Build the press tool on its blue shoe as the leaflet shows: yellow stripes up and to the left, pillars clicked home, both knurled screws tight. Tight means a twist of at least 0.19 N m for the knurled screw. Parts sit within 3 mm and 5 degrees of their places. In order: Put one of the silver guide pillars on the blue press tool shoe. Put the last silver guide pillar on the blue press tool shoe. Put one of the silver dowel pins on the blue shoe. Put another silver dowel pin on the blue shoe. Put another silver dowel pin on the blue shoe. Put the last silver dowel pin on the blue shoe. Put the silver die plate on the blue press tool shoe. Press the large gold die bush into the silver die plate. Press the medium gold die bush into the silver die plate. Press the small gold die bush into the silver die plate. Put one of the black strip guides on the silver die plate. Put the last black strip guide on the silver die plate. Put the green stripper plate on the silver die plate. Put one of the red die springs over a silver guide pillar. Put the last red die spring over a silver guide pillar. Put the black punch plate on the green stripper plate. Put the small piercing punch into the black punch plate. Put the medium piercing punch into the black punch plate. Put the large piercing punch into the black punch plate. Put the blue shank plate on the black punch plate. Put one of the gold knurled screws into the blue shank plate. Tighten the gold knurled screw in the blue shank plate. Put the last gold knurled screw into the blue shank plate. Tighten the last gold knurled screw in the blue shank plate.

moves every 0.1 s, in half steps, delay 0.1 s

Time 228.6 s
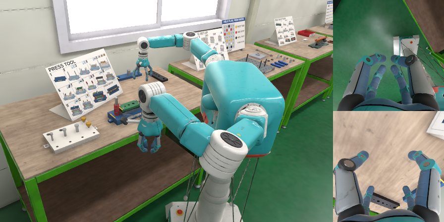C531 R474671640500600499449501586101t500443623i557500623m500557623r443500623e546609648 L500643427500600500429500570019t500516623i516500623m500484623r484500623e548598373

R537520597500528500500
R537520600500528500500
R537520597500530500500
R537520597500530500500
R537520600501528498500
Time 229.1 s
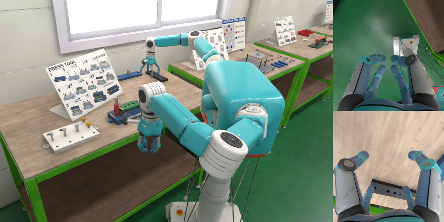C531 R484678667500600498475502597101t500443623i557500623m500557623r443500623e553609651 L500643427500600500429500570019t500516623i516500623m500484623r484500623e548598373

R537520597503528500500
R535518591502526501500
R532516584500524500500
R525514566500520500500
R518510546501514498500
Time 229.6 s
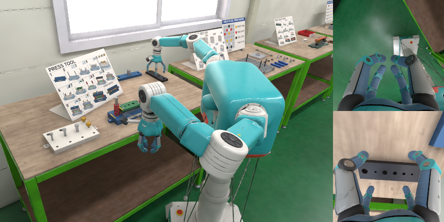C531 R492683690500600498497502600101t500443623i557500623m500557623r443500623e552614651 L500643427500600500429500570019t500516623i516500623m500484623r484500623e548598373

R509502524501508498500
R502498507
R502496501502500501500
hold
hold
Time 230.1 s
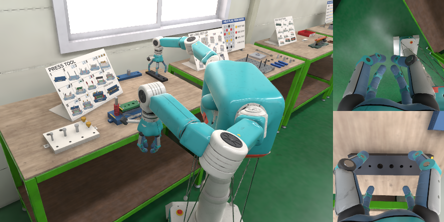C531 R493684694500600499502501600101t500443623i557500623m500557623r443500623e550617650 L500643427500600500429500570019t500516623i516500623m500484623r484500623e548598373

hold
hold
R500498500
hold
R500498500
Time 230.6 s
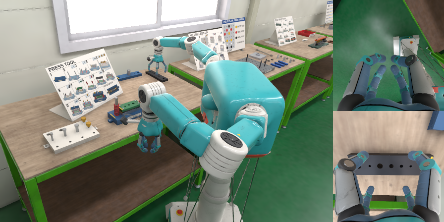C531 R493684694500600499502501600101t500443623i557500623m500557623r443500623e549617650 L500643427500600500429500570019t500516623i516500623m500484623r484500623e548598373

R500498500
hold
hold
R499510502
R498524503
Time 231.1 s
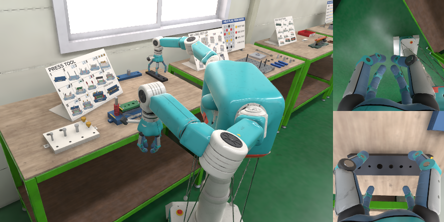C531 R493684694500600499502501600101t500443623i557500623m500557623r443500623e549617650 L500643427500600500429500570019t500516623i516500623m500484623r484500623e548598373

R498532503
R499530502
R500526500500500503500
R502520501
R502512501
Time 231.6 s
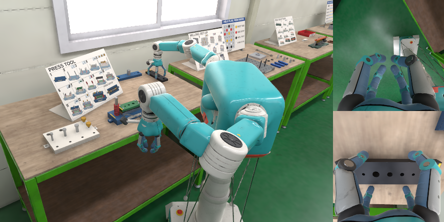C531 R492693695499600499502501600101t500443623i557500623m500557623r443500623e547623649 L500643427500600500429500570019t500516623i516500623m500484623r484500623e548598373

hold
hold
hold
Rt500508500i496500500m500495500r505500500
hold
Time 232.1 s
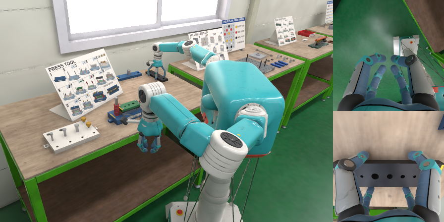C531 R492694695499600499502501600099t500444623i557500623m500557623r443500623e547623649 L500643427500600500429500570019t500516623i516500623m500484623r484500623e548598373

Ri496500500m500495500
Rt500501500i495500500m500495500r505500500
Ri495500500m500495500r505500500
Ri495500500m500495500r505500500
Rt500502500i495500500m500495500r505500500
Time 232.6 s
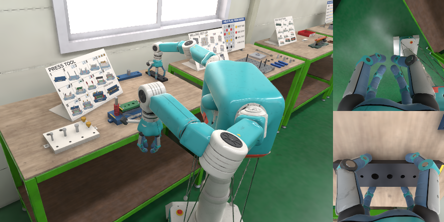C531 R492694695499600499502501600087t500449623i550500623m500550623r450500623e547623649 L500643427500600500429500570019t500516623i516500623m500484623r484500623e548598373

Rt500503500i495500500m500495500r505500500
Rt500504500i500500499m500495500r505500500
Rt500499500i501500500m500499500r505500500
R501498498t500505500i490500499m500490499r509500499
Rt500519497i470500494m500472494r527500494
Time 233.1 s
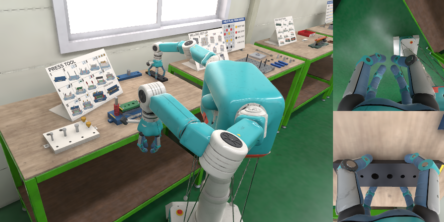C531 R492694695499600499502501600082t500451623i549500623m500546623r455500623e547623649 L500643427500600500429500570019t500516623i516500623m500484623r484500623e548598373

Rt500531493i455500485m500458485r541500485
Rt500532491i454500483m500456482r544500482
R500486500e494490501
R500468500
R496452482500496500500
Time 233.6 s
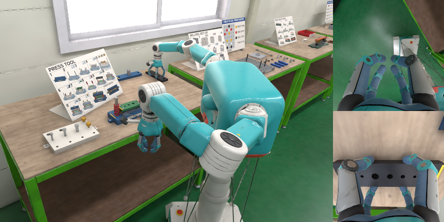C531 R492693695500600499502501600075t500454623i545500623m500543623r457500623e546623649 L500643427500600500429500570019t500516623i516500623m500484623r484500623e548598373

R491446451500486500500
R484442421500474500500
R480448406502470501500
R478456399500468503500
R479460394499466502500
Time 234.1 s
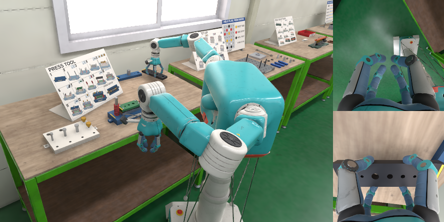C531 R488683677500600500482500598075t500454623i545500623m500543623r457500623e554612651 L500643427500600500429500570019t500516623i516500623m500484623r484500623e548598373

R478458396500468500500
R479460397500468500500
R478460396499466502500
R479460397500468500500
R478460396498468499500e476500492
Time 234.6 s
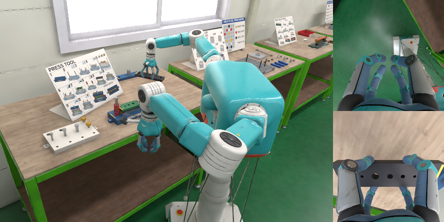C531 R481674646500600500450500587075t500454623i545500623m500543623r457500623e554607651 L500643427500600500429500570019t500516623i516500623m500484623r484500623e548598373

R479462397497468500500e470500490
R479462397499468502500e464506488 L504498498
R481460398500468500500e455510484
R479460397500466500500e448510479
R479460397499466502500e448508476
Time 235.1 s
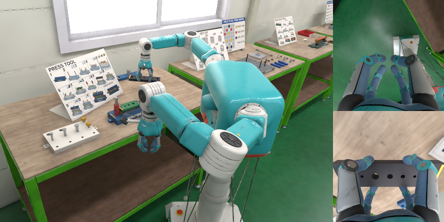C531 R476667621500600499428501569075t500454623i545500623m500543623r457500623e546609648 L500643427500600500429500570019t500516623i516500623m500484623r484500623e548598373

R479462397499468502500e444508471
R479462397500468500500e439508465
R479462397500468500500e435508457
R479460397499468502500e434504451
R480460396498468499500e437506448
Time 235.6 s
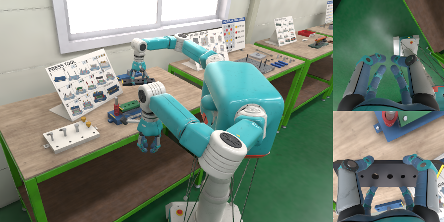C531 R469659590500600499409501541075t500454623i545500623m500543623r457500623e526612636 L500643427500600500429500570019t500516623i516500623m500484623r484500623e548599373

R479458397499468502500e437502441
R482464397500468500500m501457482e441500436
R480462400500468500500m501457482e444488428
R481466411499472502500m501457482
R488478429499478502500m501457482
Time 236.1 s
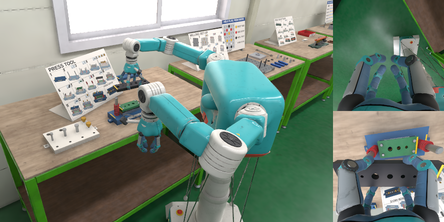C531 R464652565501600499401501515075t500454623i545500623m500543623r457500623e513611622 L500644427500600500429500570019t500516623i516500623m500484623r484500623e548598373

R493494452499484502500m501457482
R500514480m501457482
R502516497m501457482
R503504500m502457482
Rm502457482
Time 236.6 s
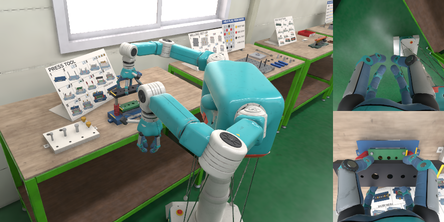C531 R462656557500600499400500505075t500454623i545500623m500543623r457500623e508613614 L500643427500600500429500570019t500516623i516500623m500484623r484500623e548598373

Rm502457482
R504488501m502457482
R504490501m502457482
R507494500500498500500m502457482
R507498500m502457482
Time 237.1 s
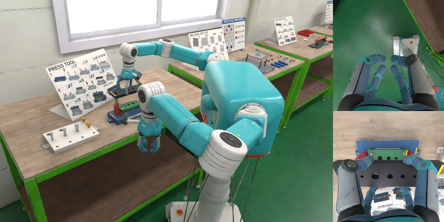C531 R462656557500600499400500505075t500454623i545500623m500543623r457500623e508614614 L500643427500600500429500570019t500516623i516500623m500484623r484500623e548598373

R506498502m502457482
R504498501m502457482
R503498500m502457482
R504498498m502457482
Rm502457482
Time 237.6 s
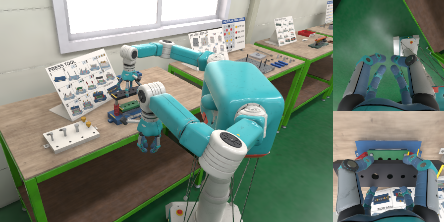C531 R462659557500600499400500504075t500454623i545500623m500543623r457500623e508615615 L500643427500600500429500570019t500516623i516500623m500484623r484500623e548598373

Rm502457482
Rm502457482
Rm502457482
R504494498m502457482
R504506498m502457482
R506518499m502457482
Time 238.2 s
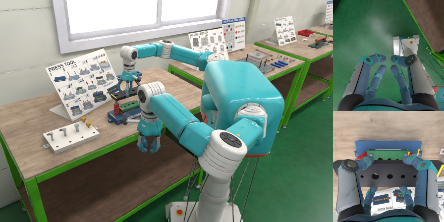C531 R462660557500600499400500504075t500454623i545500623m500543623r457500623e508616615 L500643427500600500429500570019t500516623i516500623m500484623r484500623e548598373

R506522499m502457482
R504522498m502457482
R506520499m502457482
R506510499m502457482
R506498499m502457482
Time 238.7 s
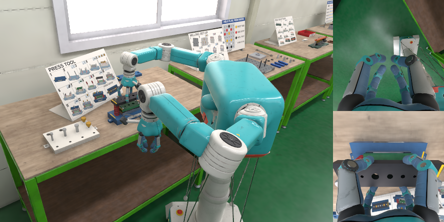C531 R463669557500600499400500504075t500454623i545500623m500543623r457500623e508620615 L500643427500600500429500570019t500516623i516500623m500484623r484500623e548598373

Rm502457482
Rm502457482
Rm502457482
R504498498t500516498i475500496m502476495r524500495
Rt500499500i500500501m500499500r501500500
R506496499500500500500t500499500i501500500m500501500r499500500
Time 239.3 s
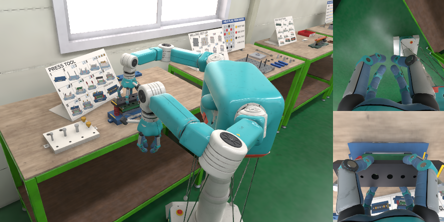C531 R463669557500600499400500505077t500453623i546500623m500544623r456500623e508620615 L500643427500600500429500570019t500516623i516500623m500484623r484500623e548598373

Rt500498500i502500500m500502500r498500500
Rt500497500i503500500m500503500r497500500
R504498501500500500500t500493500i507500500m500508500r492500500
Ri507500500m500508500r491500500
Rt500497500i504500500m500507500
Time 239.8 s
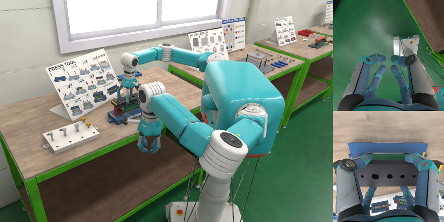C531 R463669557499600498400500504092t500446623i553500623m500552623r448500623e508620615 L500643427500600500429500570019t500516623i516500623m500484623r484500623e548598373

Ri501500500m500502500r498500500
Rt500501500i499500500
R502490501m500499500
R502474501m500499500r501500500
R501456498
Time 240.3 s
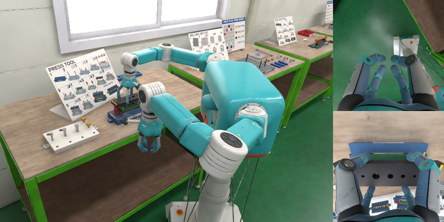C531 R463667557500600499400500504094t500447623i553500623m500554623r446500623e508619615 L500643427500600500429500570019t500516623i516500623m500484623r484500623e548598373

R503444500
R502432501
R502424501e499458494 Le500500500
R503428500
R503444500
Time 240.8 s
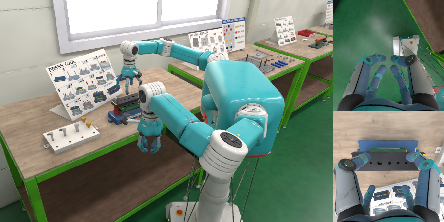C531 R463649557500600499400500504094t500447623i553500623m500554623r446500623e508610614 L500643427500600500429500570019t500516623i516500623m500484623r484500623e548598373

R502464501
hold
hold
hold
hold
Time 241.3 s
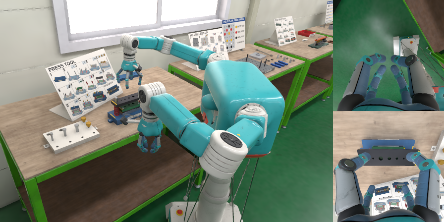C531 R463645557500600499400500504094t500447623i553500623m500554623r446500623e508608613 L500643427500600500429500570019t500516623i516500623m500484623r484500623e548598373

hold
R503498500
hold
hold
hold
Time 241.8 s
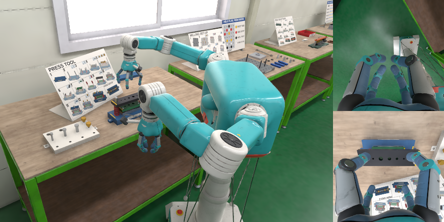C531 R463645557500600499400500504094t500447623i553500623m500554623r446500623e508608613 L500643427500600500429500570019t500516623i516500623m500484623r484500623e548598373

B499500495
B496500483
R504496501 B492500465
R508496503 L503496502 B488500449
R505496503 B486498440
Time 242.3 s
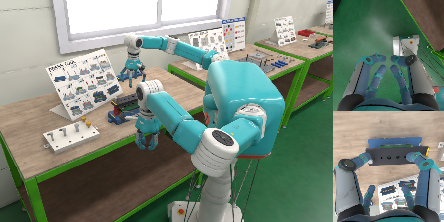C531 R471645567500600499401500513094t500447623i553500623m500554623r446500623e521608620 L497643434500600500435500576019t500516623i516500623m500484623r484500623e540598377

L499498502 B485496434
R499498502 B486495433
B488493438
B491491450
R499498497 L501498498 B495490467
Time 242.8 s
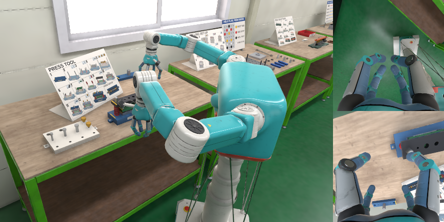C531 R491645587499600499405500530094t500447623i553500623m500554623r446500623e548608629 L491643451500600500450500586019t500516623i516500623m500484623r484500623e523598387

B499488479
B502488480
B505487475
B508485467
B511484461
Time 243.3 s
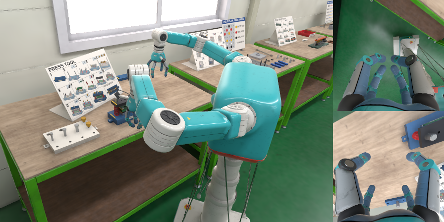C531 R500645601499600499410500543094t500447623i553500623m500554623r446500623e563608635 L482643466500600500462500592019t500516623i516500623m500484623r484500623e505598398

B514482458
B515481453
B516479450
B516476449
B516474449
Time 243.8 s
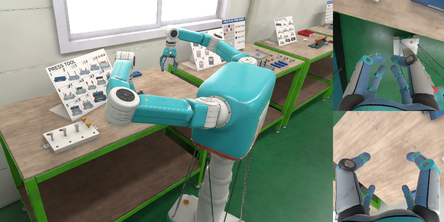C531 R517645625499600499424500565094t500447623i553500623m500554623r446500623e587608642 L466643499500600500487500599019t500516623i516500623m500484623r484500623e470598428

B515472454
B513469461
B511467469
B508465480
B505463491
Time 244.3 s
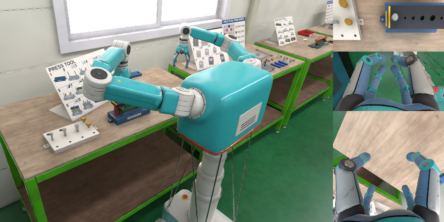C531 R535645642499600499439500580094t500447623i553500623m500554623r446500623e607608643 L458643530500600500508500600019t500516623i516500623m500484623r484500623e447598459

B501462505
R501496498 L503496495
hold
hold
hold
